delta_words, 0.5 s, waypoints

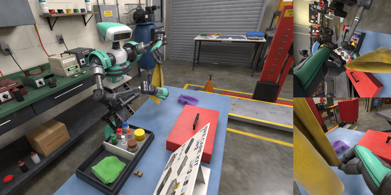R 87 528 966, 7 70 71, 99 1 -11, 0, tips 14 43 125, 24 50 126, 5 49 125, -10 43 56, -22 42 51. L 72 303 997, 37 83 -42, 73 2 69, 0, tips 15 -44 125, 25 -50 125, 7 -51 127, -10 -43 56, -22 -41 51. Base. Camera 663, -3 49 87, 100 5 0

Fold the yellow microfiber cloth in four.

R left 20 near 50 tipnear 7 cw 6 tipleft 2t505530485i496485493m500487492r500499500l500500500 L right 14 down 8 tipaway 1 cw 3 tipright 1 open 1t504471486i495512494m498517490r500500500l501500500 B500501500
